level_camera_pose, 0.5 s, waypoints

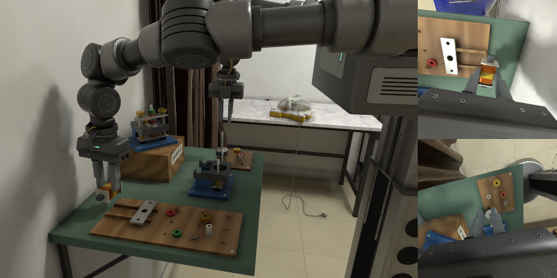R 60 285 976, 0 100 0, 98 0 -20, 18. L -240 360 645, 0 100 0, -94 0 33, 32. Base. Camera 435, 1 35 94, 100 -2 0
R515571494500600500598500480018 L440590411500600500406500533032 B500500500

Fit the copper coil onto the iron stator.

L481580436500600500403500524023
